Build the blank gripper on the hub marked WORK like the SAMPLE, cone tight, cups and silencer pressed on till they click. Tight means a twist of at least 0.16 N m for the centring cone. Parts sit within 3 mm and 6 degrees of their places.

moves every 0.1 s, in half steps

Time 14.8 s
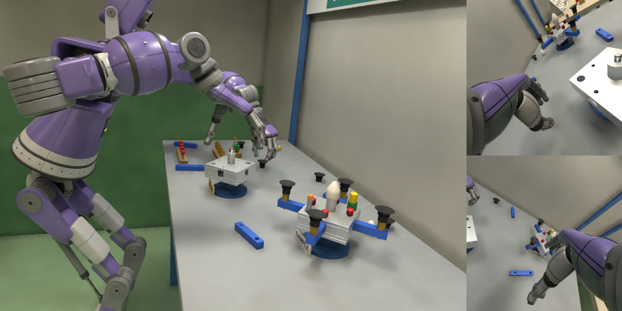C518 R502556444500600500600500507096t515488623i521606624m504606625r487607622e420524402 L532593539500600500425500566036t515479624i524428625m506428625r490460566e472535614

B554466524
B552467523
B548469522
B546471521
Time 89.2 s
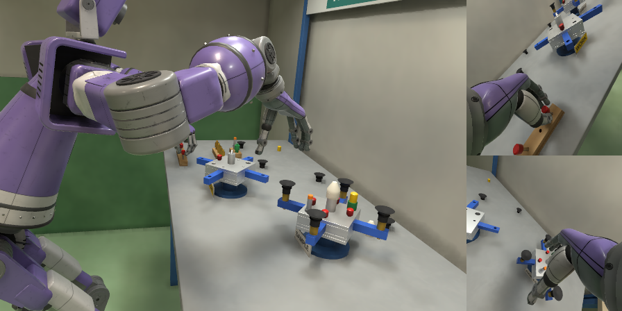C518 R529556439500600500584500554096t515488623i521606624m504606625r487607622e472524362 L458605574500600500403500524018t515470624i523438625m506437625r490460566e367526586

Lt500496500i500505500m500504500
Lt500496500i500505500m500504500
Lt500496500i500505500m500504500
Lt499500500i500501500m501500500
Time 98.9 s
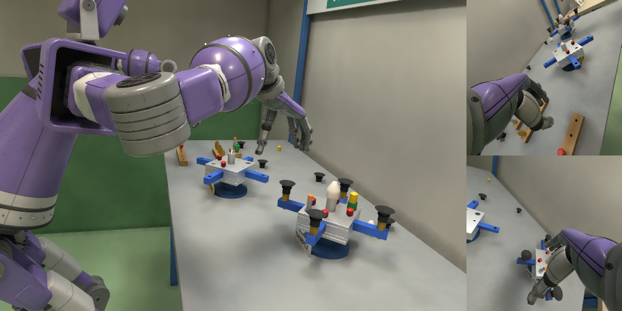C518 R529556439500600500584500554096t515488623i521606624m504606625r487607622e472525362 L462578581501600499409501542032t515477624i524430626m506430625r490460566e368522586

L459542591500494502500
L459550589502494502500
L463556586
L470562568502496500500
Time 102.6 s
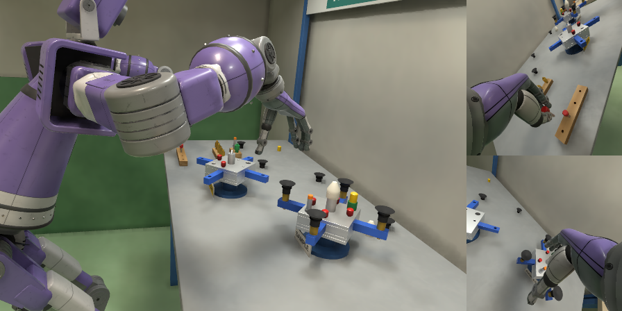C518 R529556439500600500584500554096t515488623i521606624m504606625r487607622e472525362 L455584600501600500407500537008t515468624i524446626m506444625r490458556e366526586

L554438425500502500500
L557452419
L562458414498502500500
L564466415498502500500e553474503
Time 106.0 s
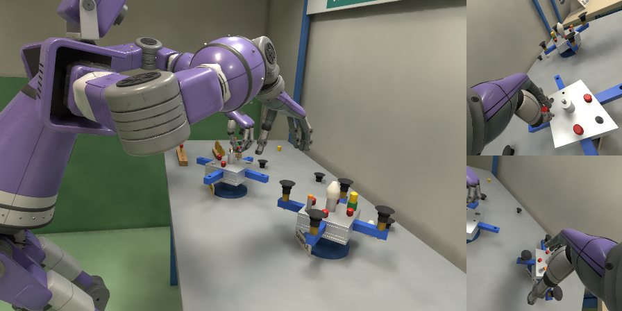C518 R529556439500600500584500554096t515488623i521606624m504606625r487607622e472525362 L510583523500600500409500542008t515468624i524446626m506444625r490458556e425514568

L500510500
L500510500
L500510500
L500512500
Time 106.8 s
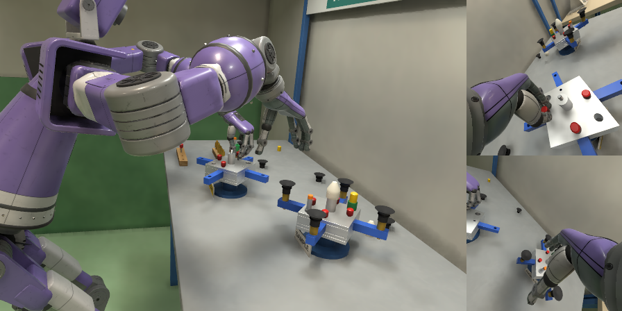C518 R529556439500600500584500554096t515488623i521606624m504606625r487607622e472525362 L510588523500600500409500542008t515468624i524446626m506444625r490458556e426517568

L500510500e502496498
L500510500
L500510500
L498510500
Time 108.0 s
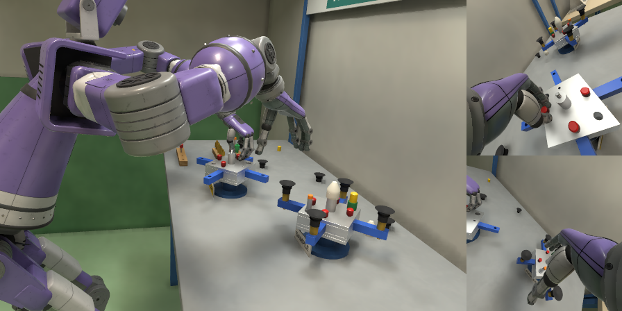C518 R529556439500600500584500554096t515488623i521606624m504606625r487607622e472525362 L510590523500600500409500542012t515470624i524445625m506442625r490458556e427517568

Lt500507500i500489500m500491500r500501503
Lt500513500i500482500m500486500r500501505
Lt500514500i500482499m500490500r500501505
Lt500511500i499486499r500501506
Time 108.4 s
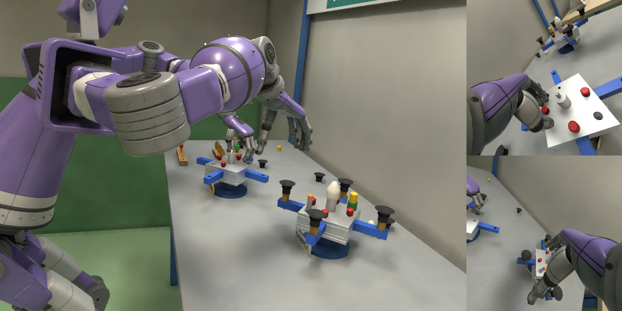C518 R529556439500600500584500554096t515488623i521606624m504606625r487607622e472525362 L510590523500600500409500542038t515482624i524426625m506430625r490459561e427517568

L498500500t500507500i500495500m500498500r500501505
L498490500t500497500i500501500m500499500r500500504
L498476502t500493501i500503501
L497456507i500503500m500501500
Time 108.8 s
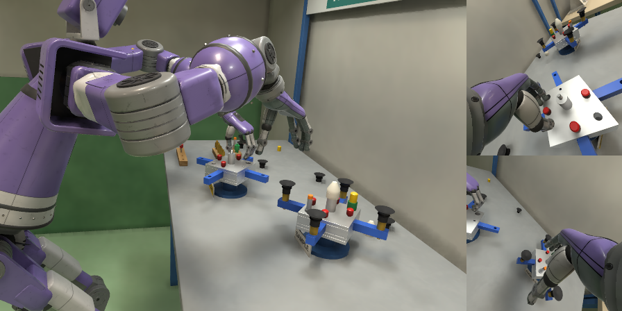C518 R529556439500600500584500554096t515488623i521606624m504606625r487607622e472525362 L510587524500600500409500542038t515480625i523425625m506429625r490460566e426516568

L489444516500498500500t500496500i500504500
L472444536i501500500
L453452557500496500500t500494499i500502500m500503500r500500499e437476536
L442468573500494502500t500499500m501500500r500500501e426482540
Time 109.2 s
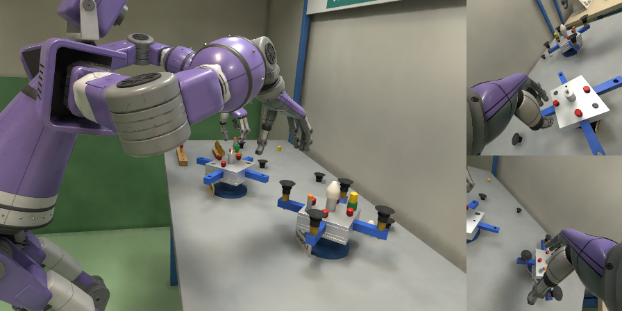C518 R529556439500600500584500554096t515488623i521606624m504606625r487607622e472525362 L503576533501600500408500540031t515475624i524428625m506431625r490460565e417511573

L436480583500494502500t500498500i500501500m500501500r500501500e418492541
L433492581498494502500t500502500i500501500m500498500r500500501e414508540
L432498585498494500500m500499500e415510534
L430508586500494502500
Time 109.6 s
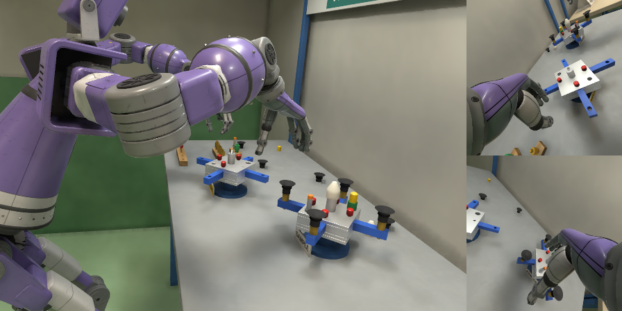C518 R529556439500600500584500554096t515488623i521606624m504606625r487607622e472525362 L488574551500600500407501536032t515476624i524429625m506430625r490460567e399511582

L436506583500494500500
L434514585500494502500
L434520583500494502500e423524512
L435524581500494502500e428520507
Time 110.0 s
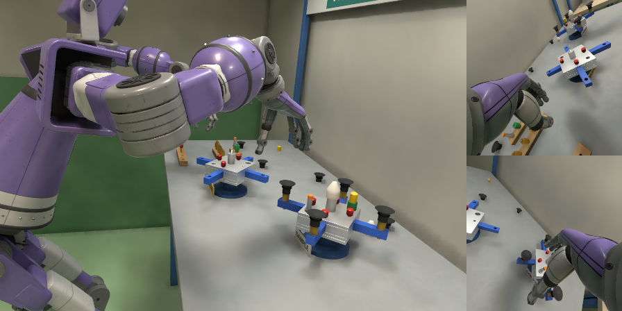C518 R529556439500600500584500554096t515488623i521606624m504606625r487607622e472525362 L476577567500600500405500532032t515477624i524429625m507430625r490460567e381516586

L436528583500494500500e429524503
L437534580500494500500e439526501
L437542580500492502500e447526497
L438548576500494502500e455526496
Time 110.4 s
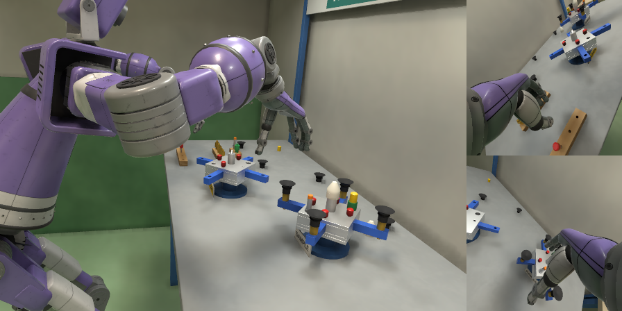C518 R529556439500600500584500554096t515488623i521606624m504606625r487607622e472525362 L460585586500600499404500527032t515477624i524429625m507430625r490460567e368522586

L445556569500494502500e465524496
L461564552e481522497
L475566533502498500500e498520500
L489554516
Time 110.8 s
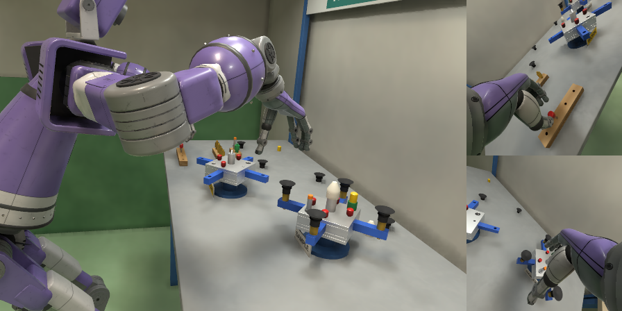C518 R529556439500600500584500554096t515488623i521606624m504606625r487607622e472525362 L453599596500600500403500525032t515477624i524429625m507430625r490460567e363527585

L497542505
L500532500
L500522500
L500510500
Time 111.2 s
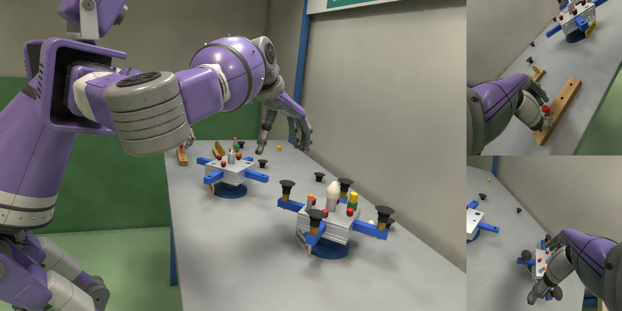C518 R529556439500600500584500554096t515488623i521606624m504606625r487607622e472525362 L452605596500600500403500525032t515477624i524429625m507430625r490460567e364529586

hold
hold
Lt500497500i500502500m500504500
Lt500496500i500504500m500505500
Lt500496500m500505500
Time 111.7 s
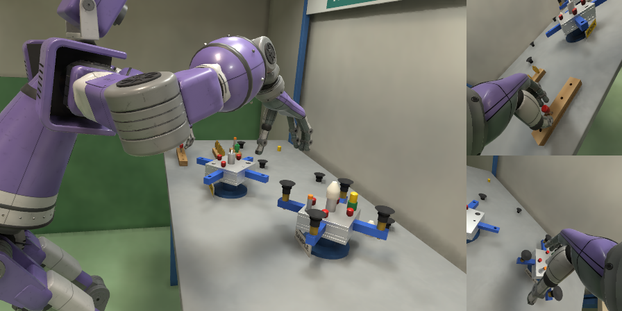C518 R529556439500600500584500554096t515488623i521606624m504606625r487607622e472525362 L453605596500600500403500525027t515474624i524431625m507433625r490460567e364529586

Lt500496500i500504500m500505500
Lt500497500i500503500m500505500
Lt500497500i500503500m500505500
Lt500497500i500504500m500505500
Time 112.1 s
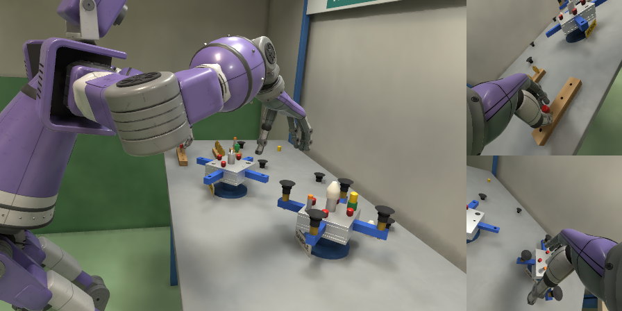C518 R529556439500600500584500554096t515488623i521606624m504606625r487607622e472525362 L453605596500600500403500525018t515470624i524435625m506439625r490460567e364529586

Lt500497500m500505500
Lt500496500i500504500m500505500
Lt500496500i500504500m500505500
Lt500496500i500504500m500505500
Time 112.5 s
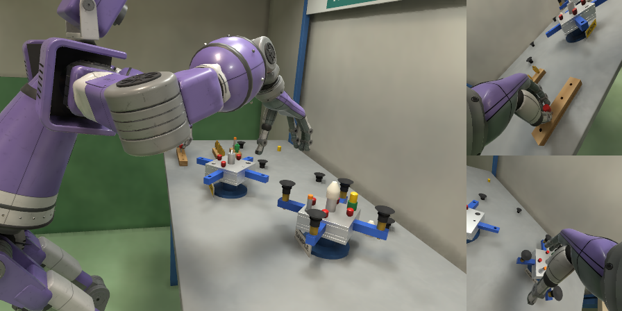C518 R529556439500600500584500554096t515488623i521606624m504606625r487607622e472525362 L453605596500600500403500525010t515467624i524440625m507445626r490460567e364529586

Lt500498499i499500500m500501499r500500499
L500498500t500493498i499502499m499502498r500500498
L500488500t501489496i499504498m499503497r500500497
L502474500r500500497
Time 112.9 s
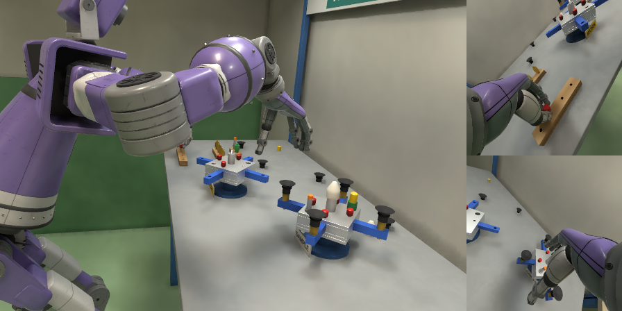C518 R529556439500600500584500554096t515488623i521606624m504606625r487607622e472525362 L452604596500600500403500525007t515465624i523439625m506447624r490460565e364529586

L503454495500498500500t501490497i499506498m500504499r500500497
L510438486t501492498i499508498m500502500r500500497
L523426467500496500500r500500497
L536426449498492500500r500500497e511470502
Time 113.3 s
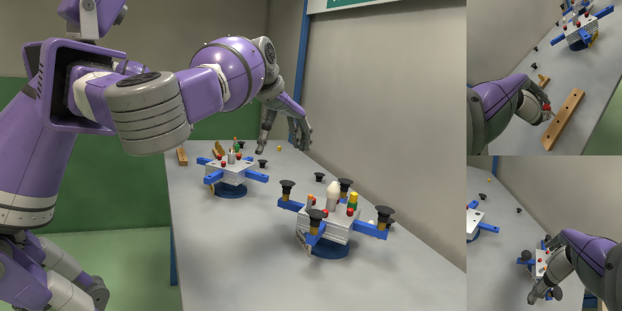C518 R529556439500600500584500554096t515488623i521606624m504606625r487607622e472525362 L454594594500600500403500524005t515464624i524439625m506448624r490460561e362526585

L547428433498490500500t501491497i498508497m500502499r500499497e521466502
L552436426500488500500e533468500
L553444421500488500500e545468502
L555450419500488500500m500501500r500499498e555466500
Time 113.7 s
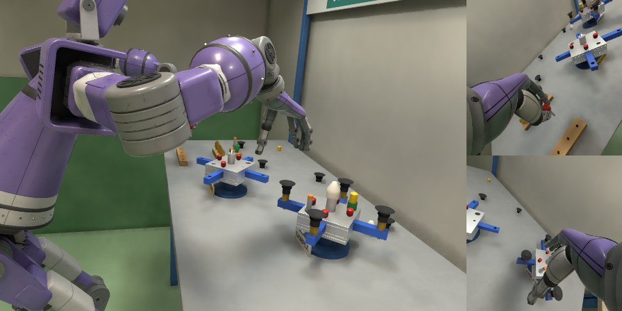C518 R529556439500600500584500554096t515488623i521606624m504606625r487607622e472525362 L464579580500600500401500516005t515464624i523439625m506449624r490459558e369518586

L557456419498488500500e560460497
L558460416498488500500
L558462416500488498500
L560464414500486498500
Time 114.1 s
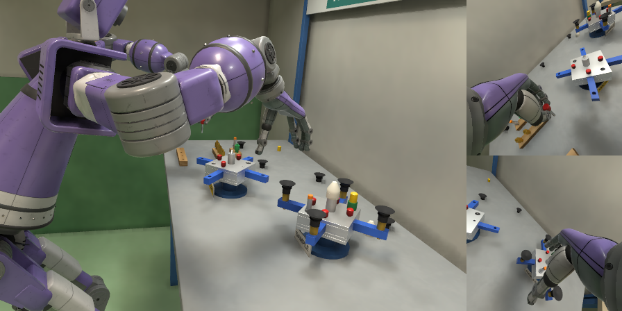C518 R529556439500600500584500554096t515488623i521606624m504606625r487607622e472525362 L478569560500600500400500506005t515464624i523439625m506449624r490458556e383510584

L559468412500486500500e583458477
L561472410500486500500e592458467
L559478412500486498500e589464462
L561482412500486498500e592472455
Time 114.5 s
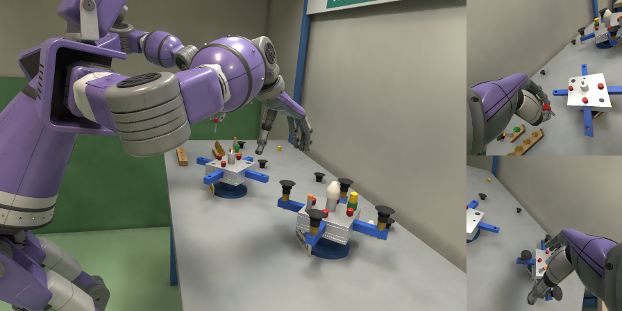C518 R529556439500600500584500554096t515488623i521606624m504606625r487607622e472525362 L490563541500600500400500496005t515464624i523439625m506449624r490458556e402502578

L563488409500486498500e592474447
L561496410500488500500e593480439
L563504409500488500500e592488433
L560518416500486498500e585502432
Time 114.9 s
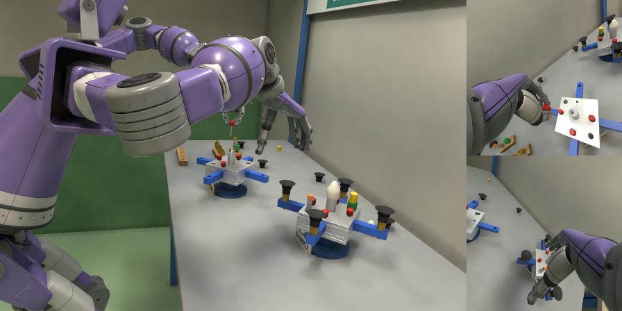C518 R529556439500600500584500554096t515488623i521606624m504606625r487607622e472525362 L504562522500600500401500486005t515464624i523439625m506449624r490458556e422498565

L552538426500488498500e574514438
L542554438500492500500
L527562461500494498500
L513562481i499509497r500499500
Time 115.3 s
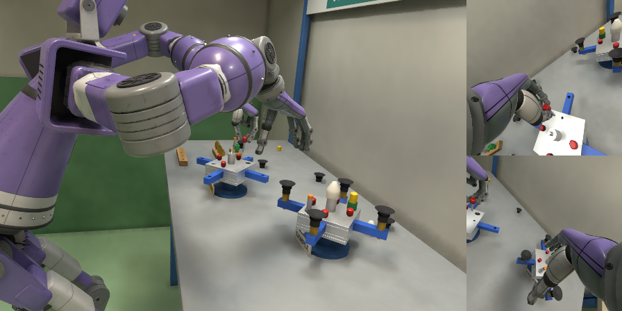C518 R529556439500600500584500554096t515488623i521606624m504606625r487607622e472525362 L513572509500600500402500479005t515464624i523439625m506449624r490458556e436503554

L503544493
L500526498500500500500
L498512500
hold
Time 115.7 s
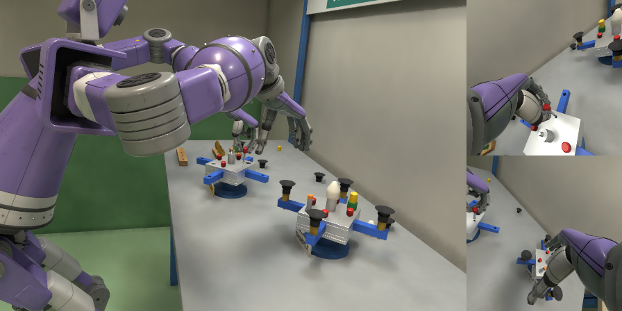C518 R529556439500600500584500554096t515488623i521606624m504606625r487607622e472525362 L513579508500600500402500478005t515464624i524440625m506449624r490457556e437507553

hold
hold
L499500504495500497500
L497502509491500494500e487504519
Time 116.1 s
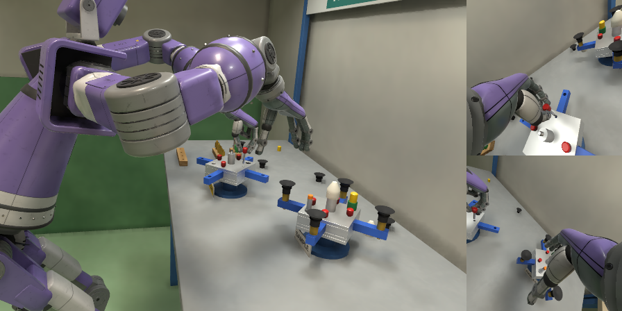C518 R529556439500600500584500554096t515488623i521606624m504606625r487607622e472525362 L513579508502600498402501478005t515464624i524440625m506449624r490457556e437507554

L497504509493500493500e487500517
L499508506i498510497m501500500
L500510500
L500512500
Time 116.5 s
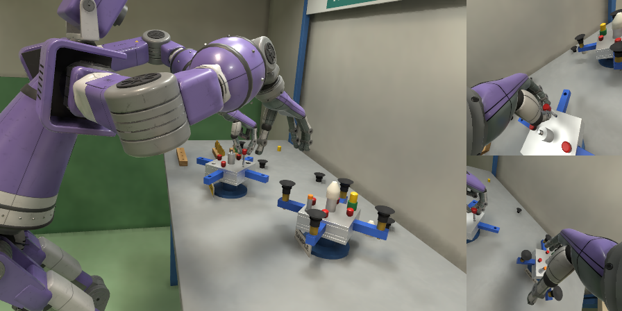C518 R529556439500600500584500554096t515488623i521606624m504606625r487607622e472525362 L513581509504600495402503478005t515464624i524440625m507448625r490457556e436508556

L500510500
L500512500
L500512500
L500512500
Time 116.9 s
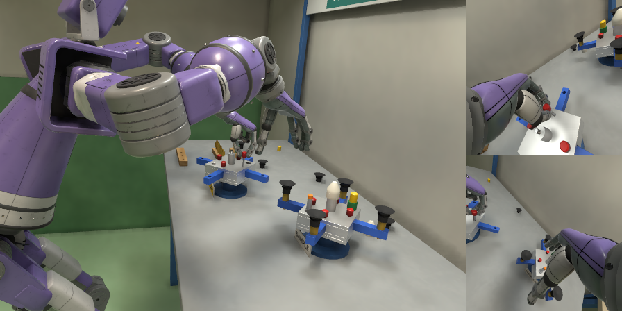C518 R529556439500600500584500554096t515488623i521606624m504606625r487607622e472525362 L513583509504600495402503478005t515464624i524440625m507448625r490457556e436509556

L500510500
L500510500t503490497
L500510500
L500510500
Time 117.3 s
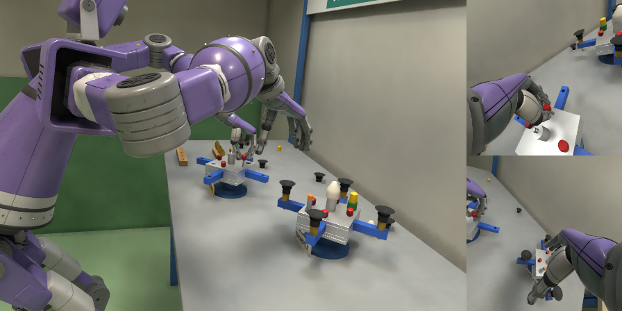C518 R529556439500600500584500554096t515488623i521606624m504606625r487607622e472525362 L513585509504600495402503478005t515464624i524440625m507448625r490457556e436511556

L500510500
L500512500
L500512500
L500510500
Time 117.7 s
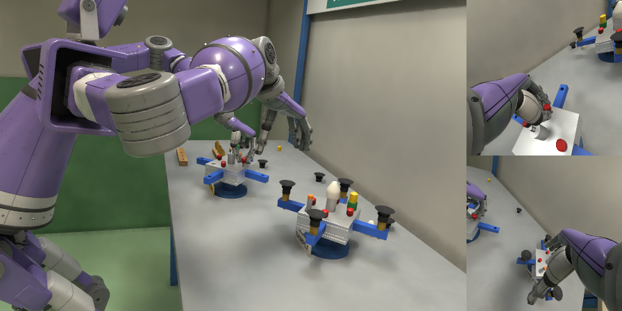C518 R529556439500600500584500554096t515488623i521606624m504606625r487607622e472525362 L513588509504600495402503478005t515464624i524440625m507448625r490457556e437513556

L500510500
L500510500
L500512500
L500510500
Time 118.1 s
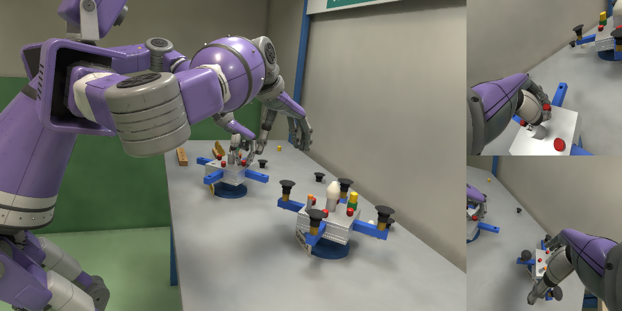C518 R529556439500600500584500554096t515488623i521606624m504606625r487607622e472525362 L513590509504600495402503478005t515464624i524440625m507448625r490457556e437514556

L500506500
hold
Lm500499501
hold
Lt502492498i498509497
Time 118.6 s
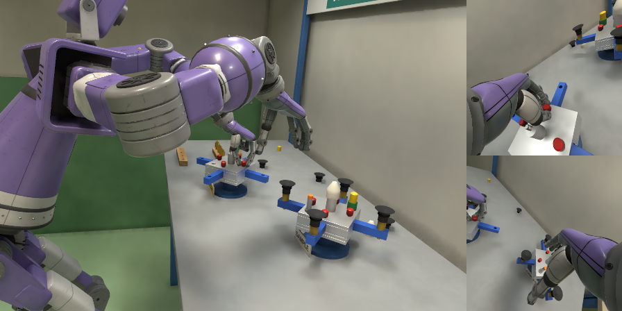C518 R529556439500600500584500554096t515488623i521606624m504606625r487607622e472525362 L513590509504600495402503478005t515464624i524440625m507448625r490457556e437515556

L500504500t501496499i499504499
Lt500501500i500499500m500499500
Li500499500
Lt500502500i500499500m500498500
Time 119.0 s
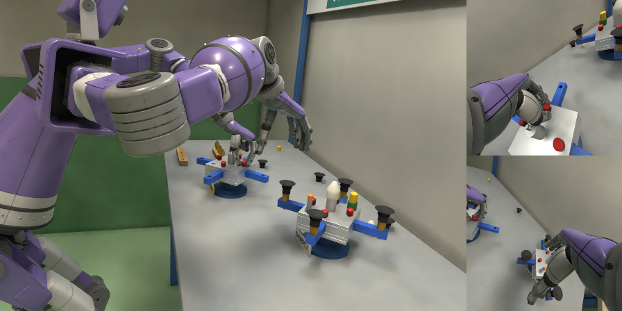C518 R529556439500600500584500554096t515488623i521606624m504606625r487607622e472525362 L513590509504600495402503478007t515465624i524438626m506448625r490457556e437515556

Lt500503500i500498500m500497500
Lt500505500i500496499m500495500
Lt500513500i500490499m500482500r500502504
Lt500517501i500490500m500478500r500503506
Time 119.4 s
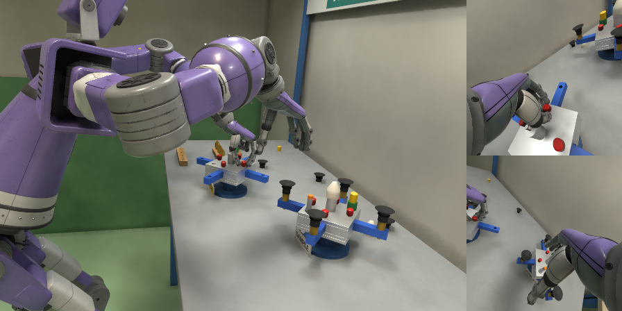C518 R529556439500600500584500554096t515488623i521606624m504606625r487607622e472525362 L513590509504600495402503478017t515469623i524433625m506440624r490458557e437515556

Lt500517501i500495500m500484500r500502507
Lt499514501m500497501r500501505
L498494500t499510501r500500504
L498484500m500503501e498484498
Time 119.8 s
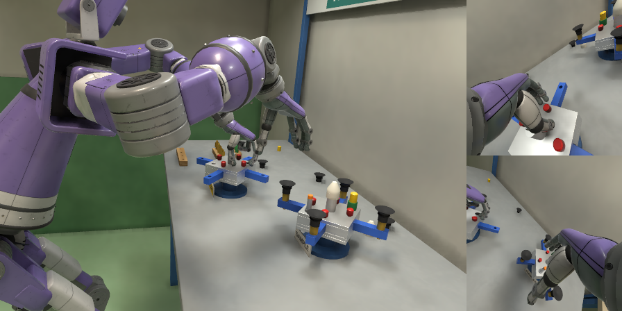C518 R529556439500600500584500554096t515488623i521606624m504606625r487607622e472525362 L513590509504600495402503478043t515485624i524428625m506427625r490460565e437514556

L500460502t500499500e492468501
L499436504t500492500m500501500e484456503
L498412511t500491500
L493400519
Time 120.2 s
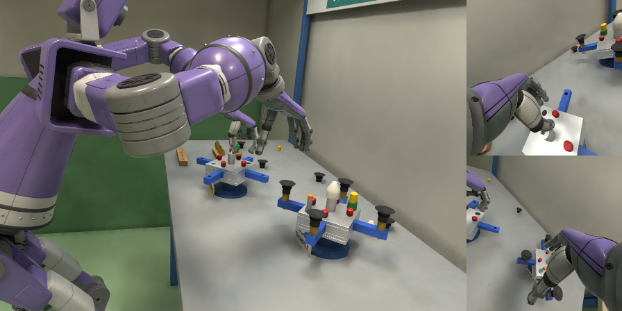C518 R529556439500600500584500554096t515488623i521606624m504606625r487607622e472525362 L513577510504600495402503478038t515481624i524428625m506428626r490460566e434506557

L491398538
L488406555500502502500e452454525
L485422574e443466535
L480440593500502502500e438482542
